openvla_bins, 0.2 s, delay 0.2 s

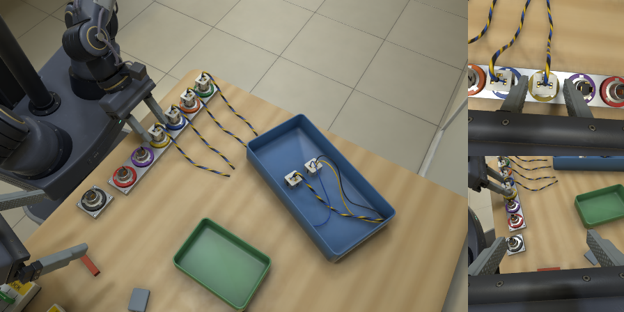R -269 101 568, 52 -11 85, 70 62 -36, 110. L -179 -63 843, 46 69 56, -54 72 -45, 47. Camera 741, 0 -53 -85

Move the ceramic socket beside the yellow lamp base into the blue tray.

128 128 128 128 128 128 255 128 128 128 128 128 128 17
